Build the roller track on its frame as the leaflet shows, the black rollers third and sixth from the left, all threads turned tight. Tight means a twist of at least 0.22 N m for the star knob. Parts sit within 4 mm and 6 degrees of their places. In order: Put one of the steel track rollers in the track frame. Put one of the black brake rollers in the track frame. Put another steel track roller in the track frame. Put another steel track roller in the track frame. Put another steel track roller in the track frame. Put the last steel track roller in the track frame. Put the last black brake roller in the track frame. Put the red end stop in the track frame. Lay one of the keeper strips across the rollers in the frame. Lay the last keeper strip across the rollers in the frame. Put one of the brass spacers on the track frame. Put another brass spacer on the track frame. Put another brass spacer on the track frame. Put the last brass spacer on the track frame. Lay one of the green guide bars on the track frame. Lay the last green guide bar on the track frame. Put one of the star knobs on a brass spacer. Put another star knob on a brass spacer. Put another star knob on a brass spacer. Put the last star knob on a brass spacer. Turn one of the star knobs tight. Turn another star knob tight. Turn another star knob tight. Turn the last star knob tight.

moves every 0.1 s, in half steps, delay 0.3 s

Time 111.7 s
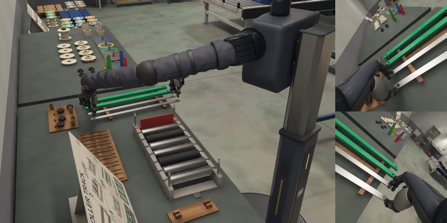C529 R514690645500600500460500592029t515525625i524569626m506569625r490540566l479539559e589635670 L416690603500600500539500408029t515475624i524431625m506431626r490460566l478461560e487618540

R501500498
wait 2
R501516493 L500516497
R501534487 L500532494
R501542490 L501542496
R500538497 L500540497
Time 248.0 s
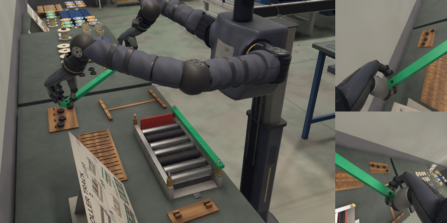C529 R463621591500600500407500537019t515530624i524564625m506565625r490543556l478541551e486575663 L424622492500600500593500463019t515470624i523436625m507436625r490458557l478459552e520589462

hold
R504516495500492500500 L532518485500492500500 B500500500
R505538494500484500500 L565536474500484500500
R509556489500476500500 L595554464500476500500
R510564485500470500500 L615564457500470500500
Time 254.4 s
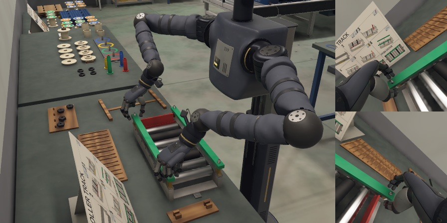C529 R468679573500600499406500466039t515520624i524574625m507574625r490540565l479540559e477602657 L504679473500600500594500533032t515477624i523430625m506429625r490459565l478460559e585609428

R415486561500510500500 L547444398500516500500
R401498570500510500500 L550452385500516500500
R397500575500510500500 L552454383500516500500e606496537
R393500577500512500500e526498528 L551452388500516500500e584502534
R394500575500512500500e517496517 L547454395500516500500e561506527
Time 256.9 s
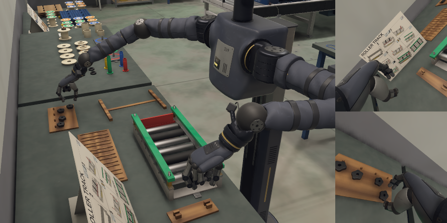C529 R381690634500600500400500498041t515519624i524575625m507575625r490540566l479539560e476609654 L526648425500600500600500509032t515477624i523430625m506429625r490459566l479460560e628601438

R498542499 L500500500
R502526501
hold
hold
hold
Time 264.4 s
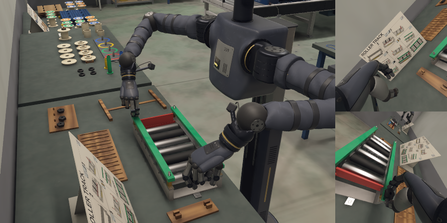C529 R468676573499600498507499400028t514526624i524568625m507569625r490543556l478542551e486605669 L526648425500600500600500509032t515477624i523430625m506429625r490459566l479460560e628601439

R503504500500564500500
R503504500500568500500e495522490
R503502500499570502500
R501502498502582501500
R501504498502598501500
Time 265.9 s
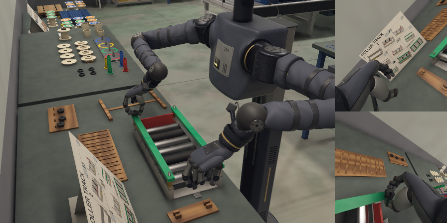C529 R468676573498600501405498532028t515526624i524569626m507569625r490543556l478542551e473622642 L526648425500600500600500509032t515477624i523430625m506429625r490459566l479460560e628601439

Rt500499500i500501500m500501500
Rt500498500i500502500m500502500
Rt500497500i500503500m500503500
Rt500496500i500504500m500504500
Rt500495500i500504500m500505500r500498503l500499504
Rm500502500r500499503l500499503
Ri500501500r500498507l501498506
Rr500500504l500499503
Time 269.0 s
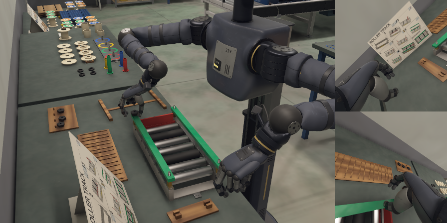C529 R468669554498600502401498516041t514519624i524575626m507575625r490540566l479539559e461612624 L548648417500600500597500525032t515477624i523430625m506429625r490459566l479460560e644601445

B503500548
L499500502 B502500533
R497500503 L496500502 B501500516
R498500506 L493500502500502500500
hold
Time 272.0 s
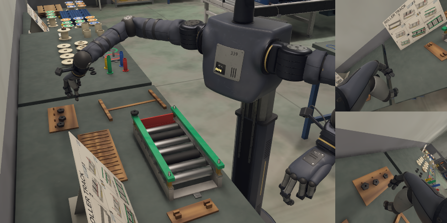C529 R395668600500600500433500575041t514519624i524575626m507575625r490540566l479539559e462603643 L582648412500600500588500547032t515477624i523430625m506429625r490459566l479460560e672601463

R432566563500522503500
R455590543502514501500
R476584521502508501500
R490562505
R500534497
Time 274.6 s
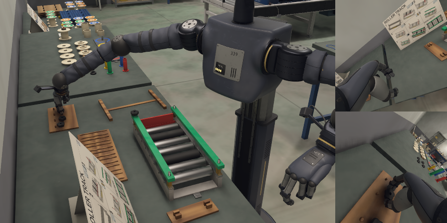C529 R371700624500600500459500591029t515524625i524568626m507569626r490540566l479539559e453618620 L582648412500600500588500547032t515477624i523430625m506429625r490459566l479460560e672601463

R500486500t501513497i499495498m499496498
R500460500i499493498m499494498r500500497l501500497
R503426500r500500497l501500497
R505396497500496500500e507446546
R516386488500484500500r500500497l500500498e521438564
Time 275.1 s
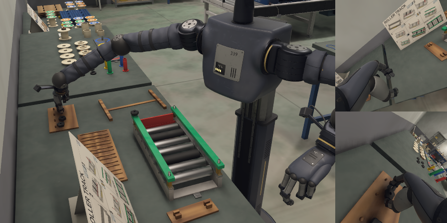C529 R371698624500600501459499591028t515525624i524568625m506569625r490540563l479539557e453618621 L582648412500600500588500547032t515477624i523430625m506429625r490459566l479460560e672601463

R537398473500468500500
R554424460498452499500r500501497l500501498
R569456449500438497500
R578482441501430498500
R579496437498428499500t500511498r499501499l500501499
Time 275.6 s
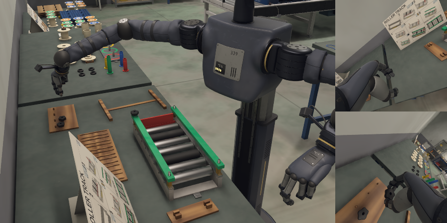C529 R376671619499600501444499583027t515525624i524567625m506568625r491540559l479539554e458605636 L582648412500600500588500547032t515477624i523430625m506429625r490459566l479460560e672601463

R579502437498426499500
R581502435498426499500
R582502436500426497500r500501499l500501499
R581502438500426497500
R581502438498426499500
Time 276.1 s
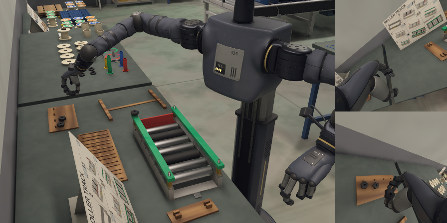C529 R397667603499600501405499532028t515525624i524567625m506568625r490541557l479541552e471601655 L582648412500600500588500547032t515477624i523430625m506429625r490459566l479460560e672601463

R581502438498426499500e527498524
R581502435498426499500e522502517
R582502434498426499500e513502509
R585502433500428497500
R589502429500428497500
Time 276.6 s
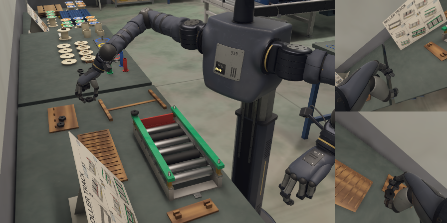C529 R419667587499600501406500465028t515525624i524567625m506568625r490542556l478542551e481600663 L582648412500600500588500547032t515477624i523430625m506429625r490459566l479460560e672601463

R594502426498426499500
R601502421498428499500
R605502416498430499500
R606502415500436497500
R606502415500442497500
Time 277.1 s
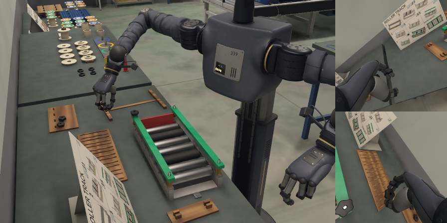C529 R443667568499600501449500414028t515525624i524567625m506568625r490542556l478542551e481599663 L582648412500600500588500547032t515477624i523430625m506429625r490459566l479460560e672601463

R608502416498446499500
R607500418498452499500e432516417
R607500418500456500500e430514401
R605500416500462500500e433516383
R608502416500466497500
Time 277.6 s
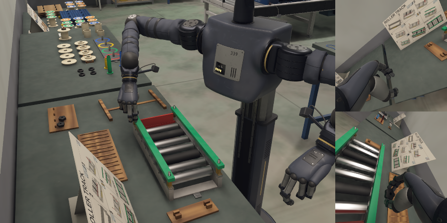C529 R473668545500600500503500400028t515525624i524567625m506568625r490542556l478542551e467603650 L582648412500600500588500547032t515477624i523430625m506429625r490459566l479460560e672601463

R607500418498470499500
R607500418498474499500
R607498418498476499500e484524342
R607498418500478500500e499522340
R607500418500478500500e516518342
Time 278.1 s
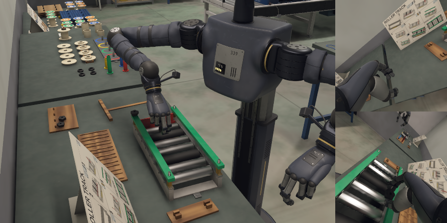C529 R502668523500600501535501406028t515525624i524567625m506568625r490542556l478542551e450609616 L582648412500600500588500547032t515477624i523430625m506429625r490459566l479460560e672601463

R608500416498476499500e533518350
R604500421497476500500e545510361
R597500426498480499500
R582504436498484499500
R554512460498488499500
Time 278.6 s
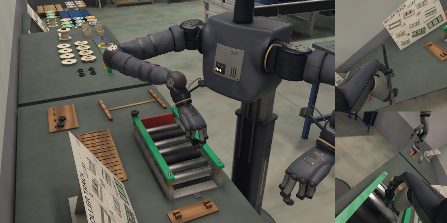C529 R531668500500600501555501416028t515525624i524567625m506568625r490542556l478542551e452615573 L582648412500600500588500547032t515477624i523430625m506429625r490459566l479460560e672601463

R526518480498494499500
R508512494
hold
hold
hold
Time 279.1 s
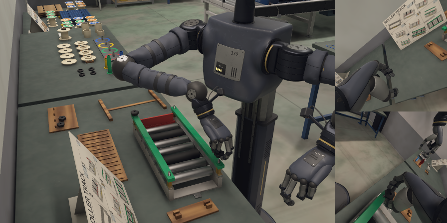C529 R547671488500600501564501423028t515525624i524567625m506568625r490542556l478542551e463618551 L582648412500600500588500547032t515477624i523430625m506429625r490459566l479460560e672601463

R500508503499500502500
R499516504497498503500
R499518504
R499514502
R500508500
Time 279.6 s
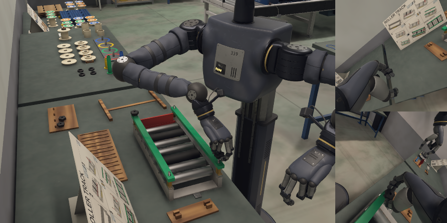C529 R547672489500600500564500423028t515525624i524567625m506568625r490542556l478542551e464618551 L582648412500600500588500547032t515477624i523430625m506429625r490459566l479460560e672601463

R500504500
hold
hold
R499506502
R502512501500502500500
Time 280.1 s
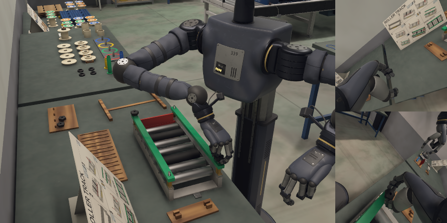C529 R547675489499600499565500424028t514525624i524567625m506568625r490542556l478542551e464620552 L582648412500600500588500547032t515477624i523430625m506429625r490459566l479460560e672601463

R502508501500510500500
R500502503500522500500
R500502503500544500500
R502502501500566500500
R500502500500592500500t503511498r500501499
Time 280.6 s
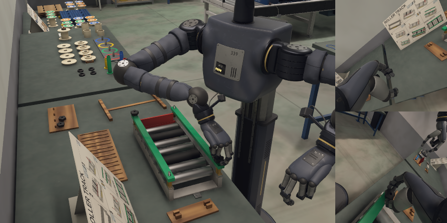C529 R547676489499600499560500420027t513525624i524567625m506568625r490542556l478542551e464622552 L582648412500600500588500547032t515477624i523430625m506429625r490459566l479460560e672601463

R500502500500610500500e568560456
R500502500500620503500
R500502500500616503500
R502500501500594503500e585540458
R502502501502566501500e551488454
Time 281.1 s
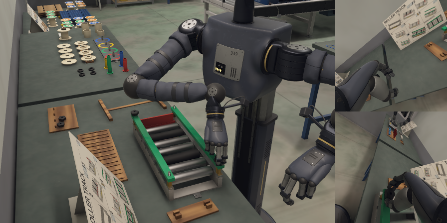C529 R547676489499600500487500401027t514526624i524567625m506569625r490543556l478542551e473635547 L582648412500600500588500547032t515477624i523430625m506429625r490459566l479460560e672601463

R502502501502536501500e519466463
hold
hold
R499500502500500500500
Rt502508498i499495499m501495499
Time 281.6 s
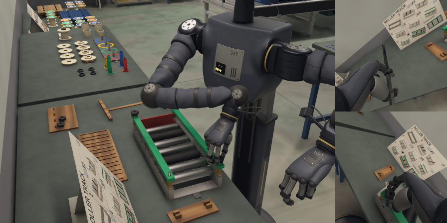C529 R547676489499600501431500428027t514526624i524568625m506569625r490543555l478542551e490639536 L582648412500600500588500547032t515477624i523430625m506429625r490459566l479460560e672601463

Rt501503500i500498500m500498500
Rt500499500i500501500m500501500
R502502501t500498500i500502500m499502500
Rt500497500i500503500m500504500
Rt500496500i500504500m500504500
Rt500495500i499505500m500505500r500498504l500498504
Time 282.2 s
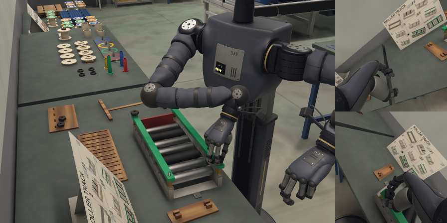C529 R547676489499600501431500428030t514525625i524569626m506570626r490543555l478542551e490638535 L582648412500600500588500547032t515477624i523430625m506429625r490459566l479460560e672601463

Rt501497500i499503500m500502500r500499503l500499503
Rm501500500r500498507l501498506
Rr500499504
Rl500500503
Rr500500502l500500502
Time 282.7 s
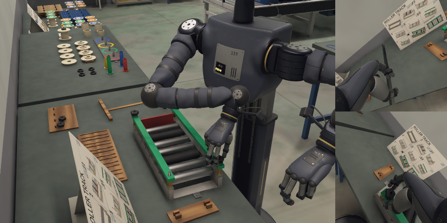C529 R547677489499600501431500428040t515520625i523574626m506575626r490541560l478540554e490639535 L582648412500600500588500547032t515477624i523430625m506429625r490459566l479460560e672601463

Rr500500502l500500502
hold
Rr500500502
R499496502t500499500m500501500l500500501
R495476503e492468488
R486458507500502500500e479442482
R460462521500504500500e456448504
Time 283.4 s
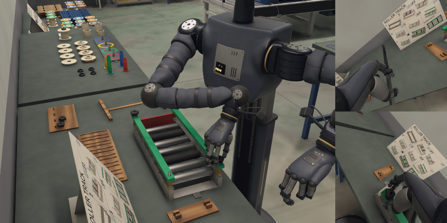C529 R547677489499600501431500428040t515519625i523574626m507574626r490540565l479539559e490639535 L582648412500600500588500547032t515477624i523430625m506429625r490459566l479460560e672601463

R429478539500506500500e433464534
R403490553500506500500e409446556
R386496560500508500500e399442576
R381498563500510500500e402460600
R382500565501510498500e412472619
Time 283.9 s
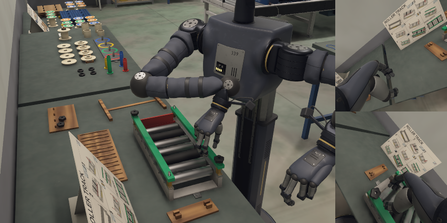C529 R536669495499600501428500430041t515519625i523574626m507575626r490540566l478539560e481628537 L582648412500600500588500547032t515477624i523430625m506429625r490459566l479460560e672601463

R384500563500508500500
R384500563502508501500
R382500565502508501500
R381500563500510500500e466468657
R382500565500512500500e483462653
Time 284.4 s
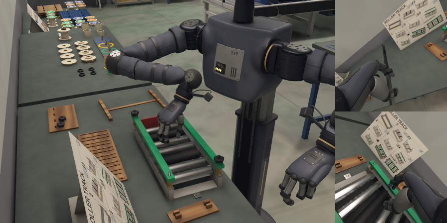C529 R504669511499600500423500436041t515519625i523574626m507575626r490540566l478539560e456617565 L582648412500600500588500547032t515477624i523430625m506429625r490459566l479460560e672601463

R384498566500512500500
R385498567500514500500
R387500568500516500500
R387500571500520500500
R389500575499524502500e538482597
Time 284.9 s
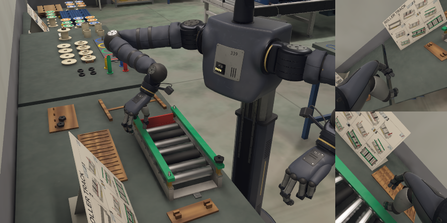C529 R472669529500600501417500444041t515519625i523574626m507575626r490540566l478539560e449609606 L582648412500600500588500547032t515477624i523430625m506429625r490459566l479460560e672601463

R390500577499528502500e536480580
R393500579500530500500
R396500582500532500500
R396500582502536501500
R398500586502540501500
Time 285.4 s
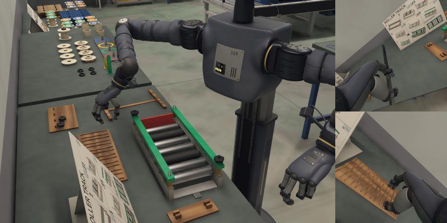C529 R441669549500600500407500464041t515519625i523574626m507575626r490540566l478539560e457604636 L582648412500600500588500547032t515477624i523430625m506429625r490459566l479460560e672601463

R400500587500544500500
R403500590499546502500
R405498590500548503500
R406498593502550501500
R404502591500550500500
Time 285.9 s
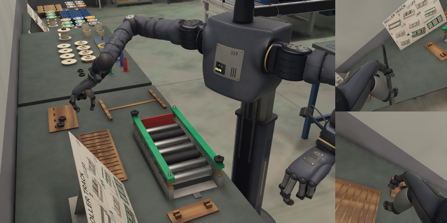C529 R413669572501600500400501500041t515519625i523574626m507575626r490540566l478539560e464603647 L582648412500600500588500547032t515477624i523430625m506429625r490459566l479460560e672601463

R407514588500548500500e483500480
R413532584502544501500e478502470
R432564565502536501500e475512462
R453590544502524501500e475522459
R476586521500512503500
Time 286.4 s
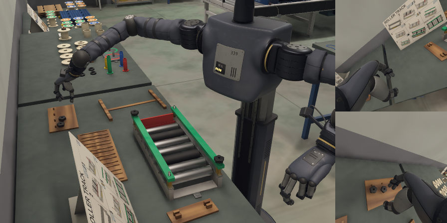C529 R388671597501600499410501544041t515519625i523574626m507575626r490540566l478539560e463603645 L582648412500600500588500547032t515477624i523430625m506429625r490459566l479460560e672601463

R490562505500504503500
R500532500
R503510500
R501502498
hold
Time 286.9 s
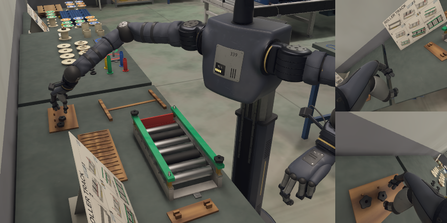C529 R378690605500600500418500558041t515519625i523574626m507575626r490540566l478539560e458608637 L581648412500600500588500547032t515477624i523430625m506429625r490459566l479460560e672602463

R498504499
R498518496500502500500
R497536495500504500500
R498544496
R498540499
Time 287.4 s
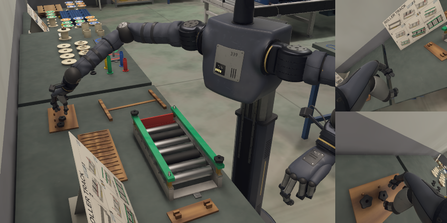C529 R378691605500600500418500557041t515519625i523574626m507575626r490540566l478539560e458608636 L582648412500600500588500547032t515477624i523430625m506429625r490459566l479460560e672602463

R500524500
hold
hold
hold
Rt500505500i500495500m500495500
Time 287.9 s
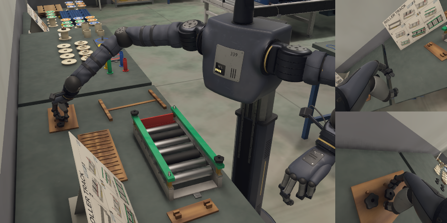C529 R378700604500600500419500559041t515519625i523574626m507575625r490540566l478539560e456612631 L582648412500600500588500547032t515477624i523430625m506429625r490459566l479460560e672602463

Rt500506500i500494500
Ri500494500m500495500
Rt500505500i500494500m500495500
Rt500502500i500494500m500495500
Rt500500499i500499500m500497500
Rt501506499i500498499m500498499
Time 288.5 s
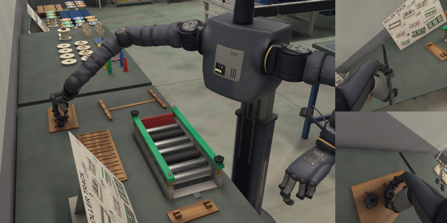C529 R378700604500600500419500559032t515523625i523569626m507570625r490540566l478539560e456612631 L582648412500600500588500547032t515477624i523430625m506429625r490459566l479460560e672602463

Rt501512497i500497498m500498498r500500498l501500498
R500496500t501515497i499494498m500496498r500500497
R500474500t501513497l501500497
R500446500t501511498m499494498r500500497
R503412497r500500497l500500497
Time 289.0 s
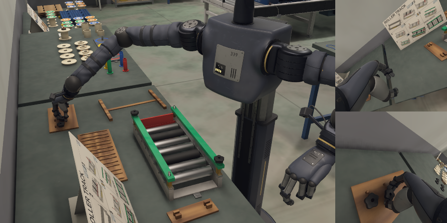C529 R378700604500600500419500559029t515524624i524567625m507568625r490540565l479539559e456612631 L582648412500600500588500547032t515477624i523430625m506429625r490459566l479460560e672602463

R508388491500496500500
R525386474501482498500r500500497l500500498
R546404453501470498500l500501498e524468542
R568438429500456500500r500501497l500501498
R582472412500444500500
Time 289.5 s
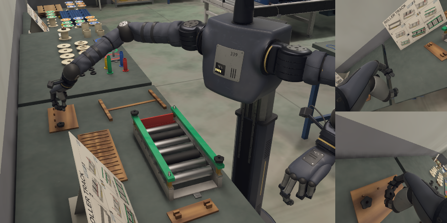C529 R379682603499600500418500558028t515525624i524567625m506568625r491540561l479539555e459607638 L582648412500600500588500547032t515477624i523430625m506429625r490459566l479460560e672602463

R591492405500440497500r499501498l500501498
R591498402500438497500
R591502402498438499500
R593504403498438499500m501495499r500502499l500501499
R591502402498438499500
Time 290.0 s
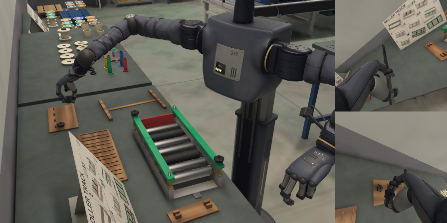C529 R397667584499600500402499519028t515525624i524567625m506568625r490541557l479541552e465602647 L582648412500600500588500547032t515477624i523430625m506429625r490459566l479460560e672601463

R591502402498438499500
R593502403500438497500e478498473
R593502403501440498500e473498463
R590500403500440500500e470500452
R591502405498440499500
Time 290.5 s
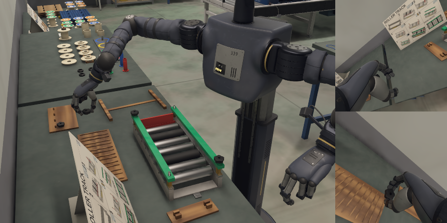C529 R425668556500600500410500457028t515525624i524567625m507568625r490543556l478542551e462603644 L582648412500600500588500547032t515477624i523430625m506429625r490459566l479460560e672601463

R591500405498440499500
R590500403498438499500
R590500403498438499500e468500419
R590500403498440499500e470498410
R591500405500440500500e475500398
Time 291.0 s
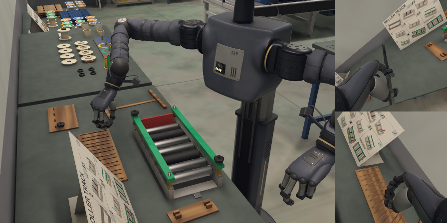C529 R447668532499600501443500418028t515525624i524567625m507568625r490543556l478542551e455604631 L582648412500600500588500547032t515477624i523430625m506429625r490459566l479460560e672601463

R590500406500440500500e481496391
R589498405498440499500
R589500405498440499500
R591500405498440499500
R590500406498442499500
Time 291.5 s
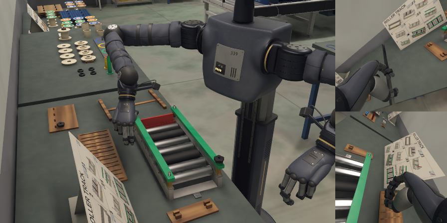C529 R472668506499600501497501400028t515525624i524567625m507568625r490543556l478542551e448604605 L582648412500600500588500547032t515477624i523430625m506429625r490459566l479460560e672601463

R582498412500446500500
R572500424500452500500e532516400
R549510450497466500500e527514430
R525518474497482500500e517518462
R508514491e508512485
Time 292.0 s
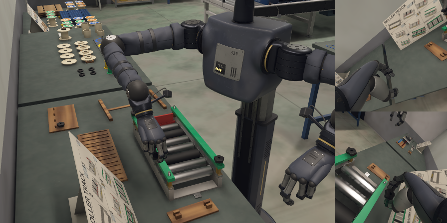C529 R496668481500600501550501413028t515525624i524567625m507568625r490543556l478542551e451606572 L582648412500600500588500547032t515477624i523430625m506429625r490459566l479460560e672601463

R501504498498498499500
R499500502
hold
R499502502
R500510503497500503500
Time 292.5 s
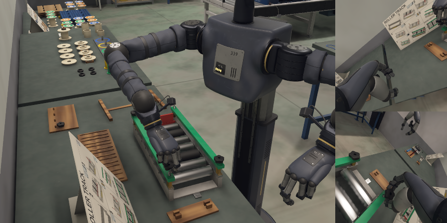C529 R504670473500600500564500423028t515525624i524567625m507568625r490543556l478542551e456609562 L582648412500600500588500547032t515477624i523430625m506429625r490459566l479460560e672601463

R502518504495500503500
R502520504
R500516503
R500510500
hold
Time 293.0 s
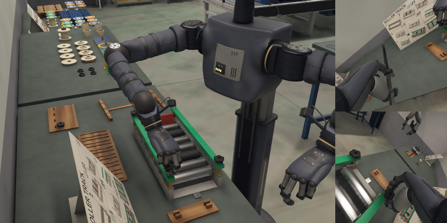C529 R504673473499600498564499423028t515525624i524567625m507568625r490543556l478542551e455610563 L582648412500600500588500547032t515477624i523430625m506429625r490459566l479460560e672601463

hold
hold
R500506503
R502510501500502500500
R502508501500510500500
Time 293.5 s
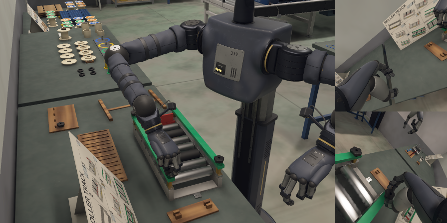C529 R504675473499600498564499423028t515525624i524567625m507568625r490543556l478542551e456611563 L582648412500600500588500547032t515477624i523430625m506429625r490459566l479460560e672601463

R500504503500522500500t500511498m499494498
R500502503502540501500e496494507
R500502503502558501500
R500502503500570500500t503510498
R500502500500576500500
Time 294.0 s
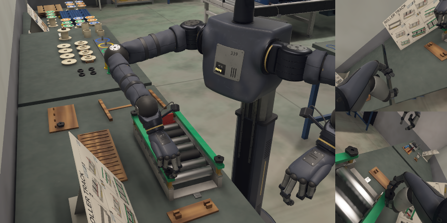C529 R504676474499600498554499416027t513526624i524567625m506569626r490543556l478542551e455611563 L582648412500600500588500547032t515477624i523430625m506429625r490459566l479460560e672601463

R500502500500582500500t504510498m500492497
R500502500500588500500
R500502500500594500500e535536451
R500502500500598500500
R500502500500598503500e554532433
